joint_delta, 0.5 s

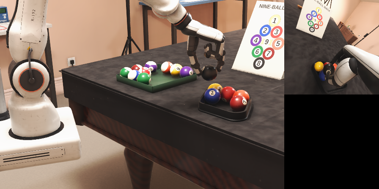R joints -5 5 114 -20 21 15, 666 61 129, 10 2 -99, 99 -5 10, 30, tips 22 32 176, 22 102 178, 9 64 89, -15 61 80, -31 59 72. Torso joints 405. Camera 96 -1301 534, 22 92 -32, 97 -25 -5

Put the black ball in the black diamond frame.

R551533461227589823485t502524495i503476495m500499501r500500500l501500500
